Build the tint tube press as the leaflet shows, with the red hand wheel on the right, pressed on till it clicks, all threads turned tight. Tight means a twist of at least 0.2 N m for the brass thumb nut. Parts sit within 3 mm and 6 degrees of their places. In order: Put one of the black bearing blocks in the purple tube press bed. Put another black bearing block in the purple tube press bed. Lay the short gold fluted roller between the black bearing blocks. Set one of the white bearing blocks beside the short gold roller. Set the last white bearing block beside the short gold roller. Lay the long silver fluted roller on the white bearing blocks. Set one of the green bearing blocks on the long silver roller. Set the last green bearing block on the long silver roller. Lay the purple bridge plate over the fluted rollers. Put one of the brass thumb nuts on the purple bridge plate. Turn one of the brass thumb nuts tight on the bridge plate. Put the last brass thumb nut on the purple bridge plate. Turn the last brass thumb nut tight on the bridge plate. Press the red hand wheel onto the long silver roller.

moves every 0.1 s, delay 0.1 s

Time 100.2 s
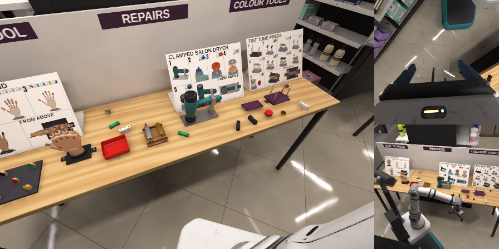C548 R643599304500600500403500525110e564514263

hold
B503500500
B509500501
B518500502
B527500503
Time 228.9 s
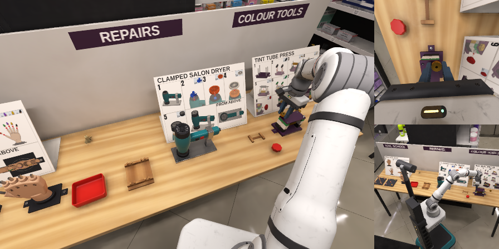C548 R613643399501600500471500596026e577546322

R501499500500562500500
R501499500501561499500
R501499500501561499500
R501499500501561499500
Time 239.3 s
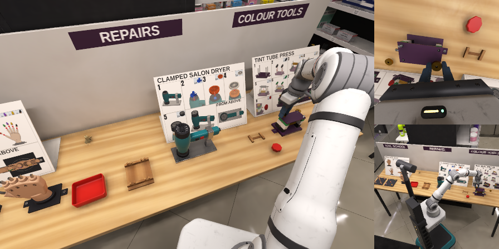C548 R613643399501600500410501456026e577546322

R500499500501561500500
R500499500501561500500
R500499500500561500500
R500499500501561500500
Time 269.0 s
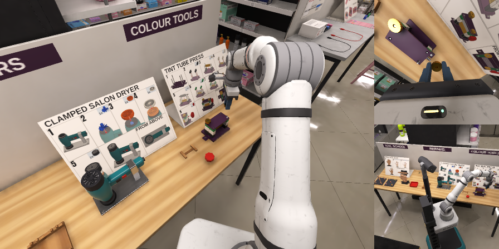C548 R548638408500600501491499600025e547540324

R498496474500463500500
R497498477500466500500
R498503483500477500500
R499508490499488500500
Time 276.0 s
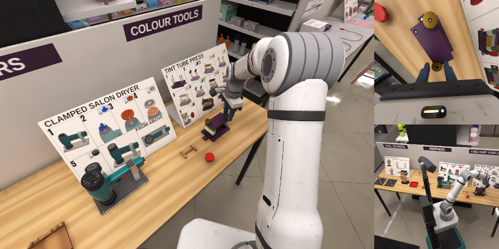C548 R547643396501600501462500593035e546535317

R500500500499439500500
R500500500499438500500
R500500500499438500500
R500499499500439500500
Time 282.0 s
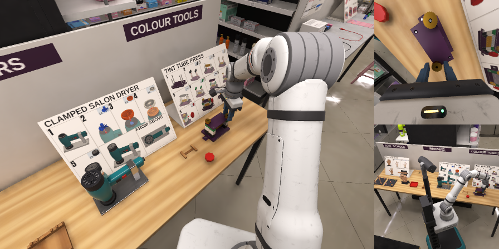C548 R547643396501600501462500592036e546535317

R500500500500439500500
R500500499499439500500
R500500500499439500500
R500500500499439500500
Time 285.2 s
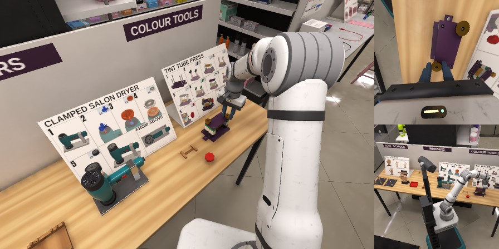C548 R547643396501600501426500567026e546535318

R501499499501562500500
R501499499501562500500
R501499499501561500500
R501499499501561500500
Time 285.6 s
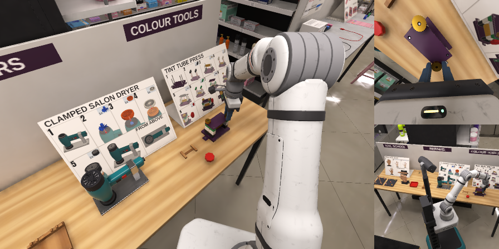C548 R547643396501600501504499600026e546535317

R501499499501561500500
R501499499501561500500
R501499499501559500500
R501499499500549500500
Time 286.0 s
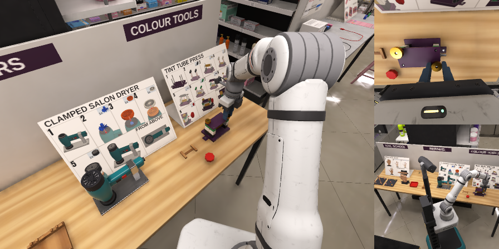C548 R547643396501600501578499562026e546535317

R501499499500536500500
R501499499500520500500
R501499499500508500500
hold
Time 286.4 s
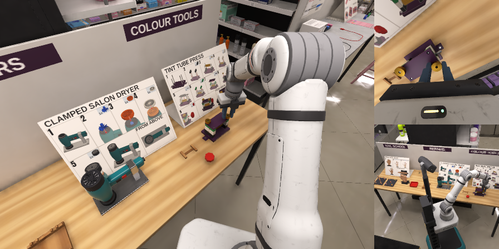C548 R547643396500600501597499523026e546535317

hold
R501499499500487500510
R501499499500473500509
R501499499500457500500
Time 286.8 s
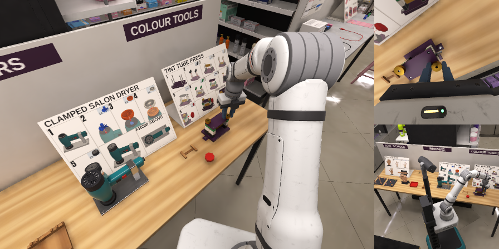C548 R547643396500600501595499532027e546535317

R500499500499446500500
R499500500499440499500
R500500500500439500500
R500500499500439500500
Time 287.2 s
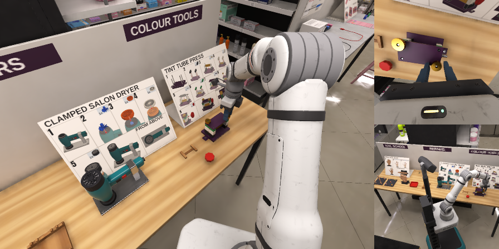C548 R547643396501600501546499589035e546535317

R500500500499439500500
R499500500499439499500
R500500500500439500500
R500499499500439500500
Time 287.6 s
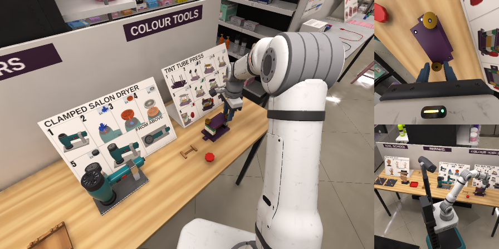C548 R547643396501600501462500593035e546535317

R501499500499439500500
R500500500499439499500
R500500500499439500500
R500500500500438500500
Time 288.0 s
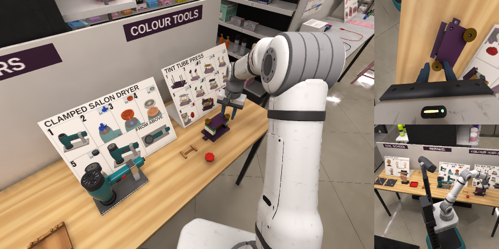C548 R547643396501600501405501531035e546535317

R500500500500439500500
R500500500499439500500
R500499500499439499500
R500500500500439499500
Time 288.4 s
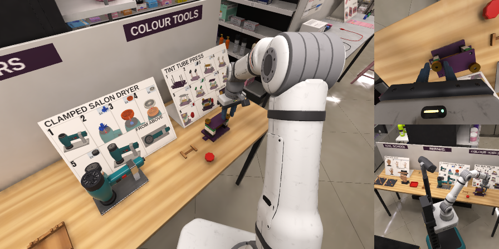C548 R547643396500600500415501447035e546535318

R500500499500439500500
R500499500499439500500
R500499500499439500500
R500500500500439500500
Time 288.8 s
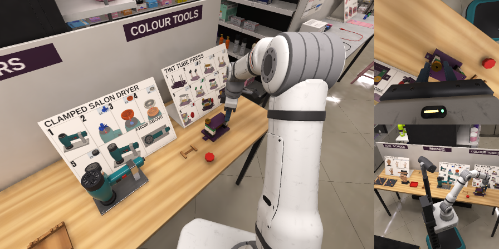C548 R547643396501600501475501403035e546535318

R500500499500441500500
R500500500500451500500
R500500500500466500487
R500500500500492500500
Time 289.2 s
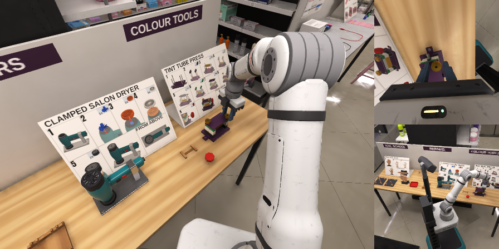C548 R547643396500600501558500418035e546535317

R500499500500517500500
R501499499500540500500
R501499499501554500500
R500499499501561500500
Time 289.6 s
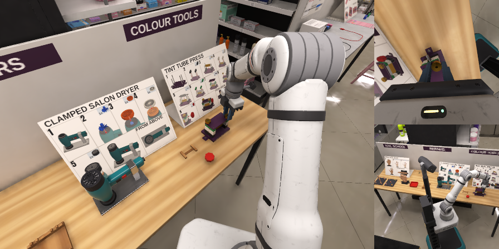C548 R547643396500600501530501405026e546535317

R500499499500562500500
R500499499500562500500
R500499499500561500500
R500499499501561500500
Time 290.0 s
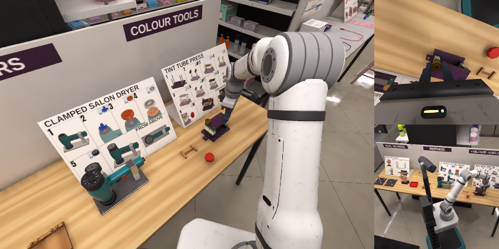C548 R547643396501600501446501416026e546535317

R500499499501561500500
R500499499501561500500
R500499499500561501500
R500499500501561501500
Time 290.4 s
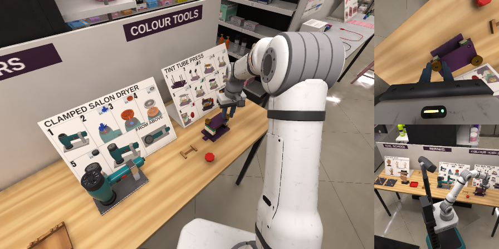C548 R547643396501600501401501486026e546535317

R501499500501561500500
R501499500500562500500
R501499499500562500500
R501499499501561500500
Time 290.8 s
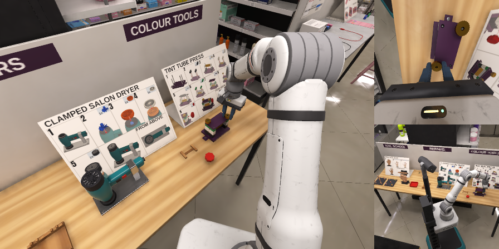C548 R547643396501600500426500567026e546535318

R501499499501561500500
R501499499501561500500
R501499499501561500500
R501499499501561500500
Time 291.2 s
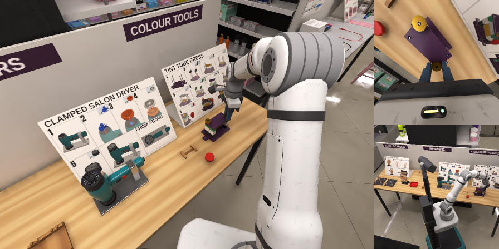C548 R547643396501600501493499600026e546535317

R501499499501561500500
R501499499501561500500
R501499499501559500500
R501499499500550500500
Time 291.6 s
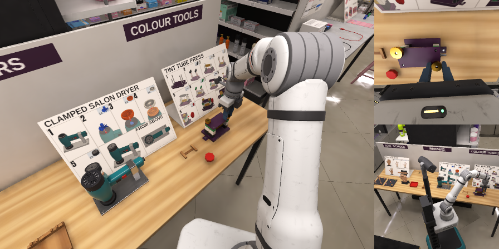C548 R547643396501600501578499562026e546535317

R501499499500537500500
R501499499500520500500
hold
hold
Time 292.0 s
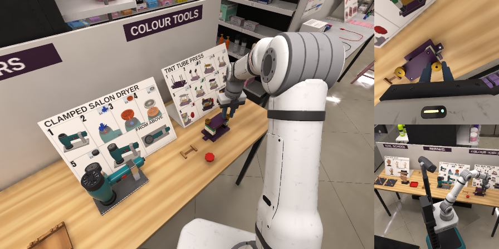C548 R547643396500600501597499523026e546535317

hold
R501499499500488500510
R501499499500474500500
R501499499500457500500
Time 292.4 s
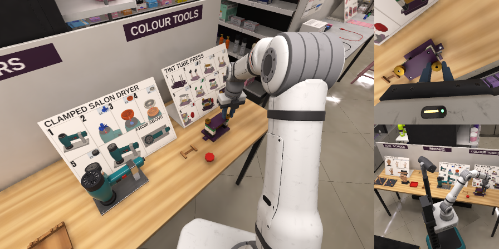C548 R547643396500600501595499532026e546535317

R500499499500445500500
R500500500499439500500
R500500500499439499500
R500500500500439500500
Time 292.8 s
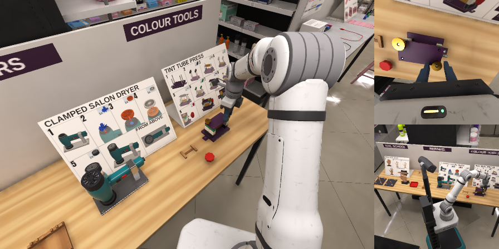C548 R547643396500600500546499589036e546535317

R499499500500439500500
R500499500500439500500
R500500500499439500500
R500500500499439500500
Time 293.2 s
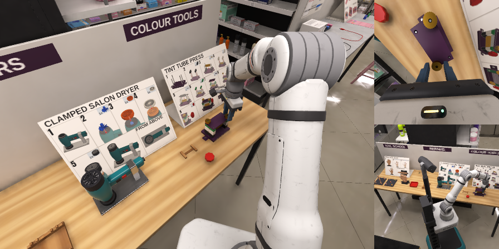C548 R547643396500600501462499592036e546535317

R500500500500439499500
R500500500500439499500
R500500499499439500500
R500500500499439500500
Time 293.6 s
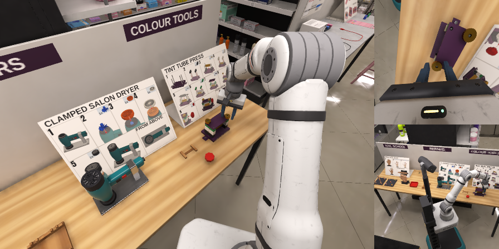C548 R547643396501600501405500531036e546535317

R500500500499439500500
R500499500500438500500
R500499500500438500500
R500500500500439499500
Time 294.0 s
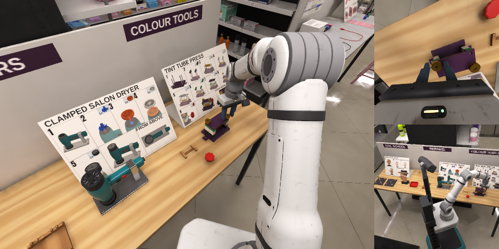C548 R547643396500600501416501446036e546535318

R500500499500439499500
R500500500499439500500
R501499500499439500500
R500500500500439500500
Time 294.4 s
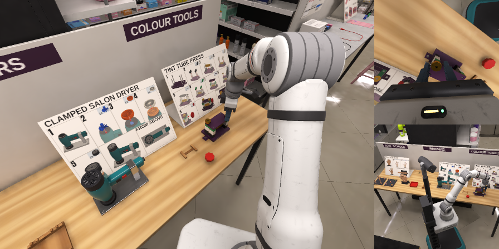C548 R547643396500600501476501403036e546535318

R500500499500441500500
R500499500500451500500
R500500500500466500486
R500500500500492500500
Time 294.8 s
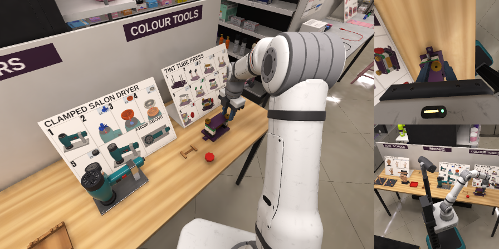C548 R547643396500600501558501419036e546535317

R500500500500518500500
R501499499500541500500
R501499499500554500500
R501499499500560500500
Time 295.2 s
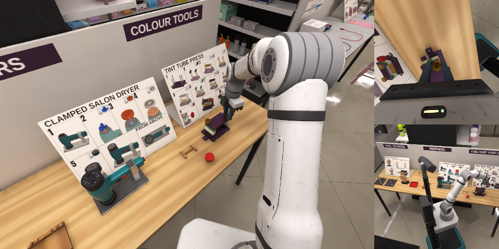C548 R547643396500600501530501405026e546535317

R501499499501562500500
R501499499501562500500
R501499499500562500500
R501499499500562500500
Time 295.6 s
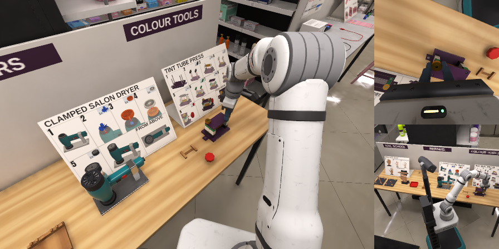C548 R547643396500600501447501415026e546535317

R501499499500562500500
R501499499500562500500
R501499499500562500500
R501499499500562500500
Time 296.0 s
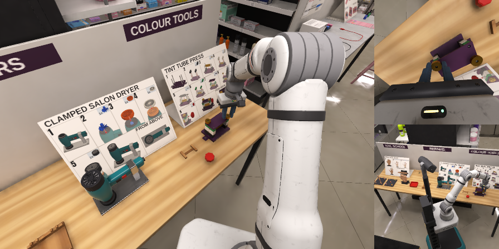C548 R547643396501600501401501486026e546535317

R501499499501562500500
R501499499501562500500
R501499499501562500500
R501499499500562500500
